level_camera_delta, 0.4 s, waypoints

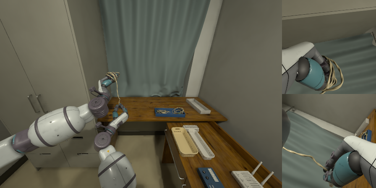R -157 348 592, -29 -24 93, 96 -4 29, 0, tips 22 47 154, 30 64 155, 6 62 155. L -174 131 632, 60 -47 65, 73 0 -68, 0, tips 21 -54 152, 30 -65 156, 6 -56 152. Base. Head 0 23. Camera 769, 0 39 92, 100 0 0

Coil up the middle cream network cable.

R500507499500499500500t499501499i499503500m500504500 L500499500500500500501t504473488i499524490m500504498 B500500500 E500499
